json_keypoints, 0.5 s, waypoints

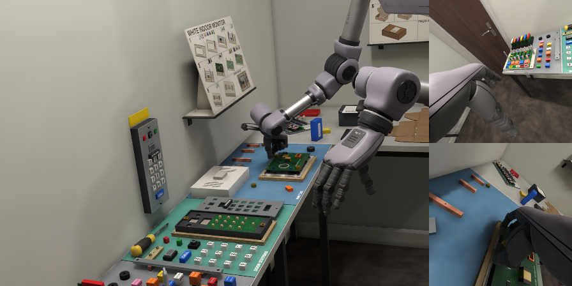R 293 -489 31, 0 1 -100, -74 -67 0, 9, tips 15 30 108, 22 63 110, 5 44 74, -11 40 66, -27 38 59. L 592 423 282, 0 0 -100, -100 0 0, 96, tips 15 12 123, 26 -105 124, 5 -106 125, -16 -106 122, -40 -102 103. Base. Camera 1113 1197 706, -31 -90 -30, -93 36 -11
{"right": {"points": [292.7, -489.7, 151.1, 303.5, -479.4, 31.2, 282.1, -498.6, 31.0], "thumb": [15.2, 29.9, 108.2], "index": [22.4, 63.4, 109.5], "middle": [5.0, 43.8, 73.9], "ring": [-11.3, 40.4, 66.2], "little": [-27.1, 37.7, 59.3]}, "left": {"points": [592.4, 423.5, 402.3, 534.4, 423.3, 282.3, 650.4, 423.4, 282.3], "thumb": [15.0, 12.0, 123.1], "index": [25.9, -105.4, 124.4], "middle": [5.0, -106.2, 125.3], "ring": [-16.1, -106.4, 121.7], "little": [-39.7, -102.0, 103.2]}, "base": [0.0, 0.0, 0.000]}

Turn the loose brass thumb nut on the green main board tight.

{"right": {"points": [279.2, -460.3, 150.0, 290.1, -450.1, 30.2, 269.2, -468.8, 29.9], "thumb": [15.4, 29.8, 107.9], "index": [22.4, 62.7, 109.7], "middle": [5.0, 43.8, 74.0], "ring": [-11.3, 40.3, 66.3], "little": [-27.1, 37.7, 59.4]}, "left": {"points": [592.5, 424.6, 402.8, 534.5, 424.6, 282.8, 650.5, 424.7, 282.9]}, "base": [0.3, -0.2, 0.001]}
